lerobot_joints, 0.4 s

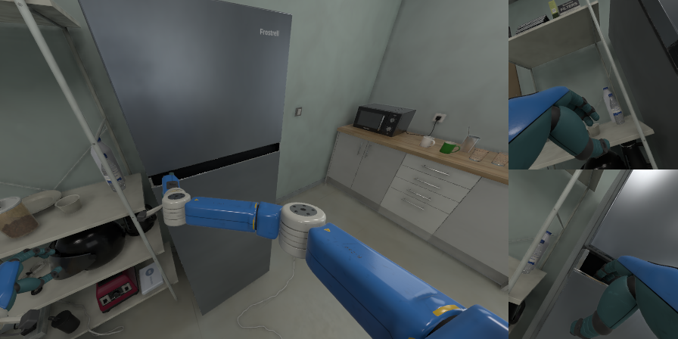R joints 75 3 -69 68 -2 -54 94, 673 267 1192, 52 38 -76, 79 12 60, 72, tips 15 4 124, 21 90 125, 4 90 125. L joints -33 41 24 121 2 -18 69, 459 522 1141, 78 0 -63, -54 -50 -68, 36, tips 15 -21 124, 21 -72 125, 4 -72 126. Torso joints 789. Base. Head -6 32. Camera 142 -5 1603, 85 -9 -52, -10 -100 0
{"right_j1.pos": 75.0, "right_j2.pos": 3.1, "right_j3.pos": -68.8, "right_j4.pos": 67.5, "right_j5.pos": -2.0, "right_j6.pos": -54.0, "right_j7.pos": 94.2, "right_grip.pos": 75, "right_thumb_x.pos": 15.2, "right_thumb_y.pos": 3.6, "right_thumb_z.pos": 124.1, "right_index_x.pos": 20.9, "right_index_y.pos": 90.0, "right_index_z.pos": 125.4, "right_middle_x.pos": 4.1, "right_middle_y.pos": 90.3, "right_middle_z.pos": 125.3, "left_j1.pos": -32.6, "left_j2.pos": 40.5, "left_j3.pos": 24.0, "left_j4.pos": 121.4, "left_j5.pos": 2.4, "left_j6.pos": -18.1, "left_j7.pos": 69.2, "left_grip.pos": 37, "left_thumb_x.pos": 15.3, "left_thumb_y.pos": -21.4, "left_thumb_z.pos": 124.2, "left_index_x.pos": 21.1, "left_index_y.pos": -71.7, "left_index_z.pos": 125.3, "left_middle_x.pos": 4.2, "left_middle_y.pos": -72.0, "left_middle_z.pos": 125.5, "t1.pos": 789.5, "forward.pos": 0.0, "left.pos": 0.0, "turn_left.pos": 0.0, "pan.pos": -5.7, "tilt.pos": 31.5}

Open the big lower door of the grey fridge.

{"right_j1.pos": 75.1, "right_j2.pos": 6.3, "right_j3.pos": -68.3, "right_j4.pos": 73.4, "right_j5.pos": 4.6, "right_j6.pos": -56.7, "right_j7.pos": 88.9, "right_grip.pos": 75, "right_thumb_x.pos": 15.3, "right_thumb_y.pos": 3.3, "right_thumb_z.pos": 124.0, "right_index_x.pos": 20.9, "right_index_y.pos": 90.2, "right_index_z.pos": 125.4, "right_middle_x.pos": 4.1, "right_middle_y.pos": 89.8, "right_middle_z.pos": 125.4, "left_j1.pos": -32.8, "left_j2.pos": 40.4, "left_j3.pos": 24.2, "left_j4.pos": 121.8, "left_j5.pos": 2.3, "left_j6.pos": -18.2, "left_j7.pos": 69.2, "left_grip.pos": 37, "left_thumb_x.pos": 15.4, "left_thumb_y.pos": -21.2, "left_thumb_z.pos": 124.2, "left_index_x.pos": 21.0, "left_index_y.pos": -71.9, "left_index_z.pos": 125.3, "left_middle_x.pos": 4.3, "left_middle_y.pos": -72.0, "left_middle_z.pos": 125.6, "t1.pos": 789.5, "forward.pos": 0.0, "left.pos": 0.3, "turn_left.pos": 0.0, "pan.pos": -5.7, "tilt.pos": 31.6}
